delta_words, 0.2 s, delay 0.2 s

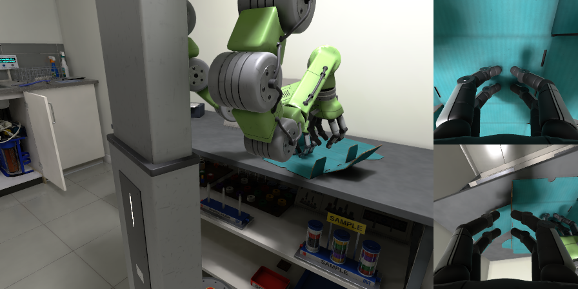R 353 283 825, 23 96 16, -58 0 81, 18, tips 18 -17 147, 18 17 147, -18 17 147, -18 -17 147. L 338 404 1029, 1 100 0, -58 0 81, 14, tips 18 15 147, 18 -15 146, -18 -16 147, -18 16 147. Base. Camera 421, 0 34 94, 100 0 0

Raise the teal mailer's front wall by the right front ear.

R left 15 down 49 away 12 tipaway 9 tipright 12 open 1i500500500m500500500r500500500 L left 4 down 19 tipaway 0 open 18t499506502i500488503m500493502r500503501 B500500500
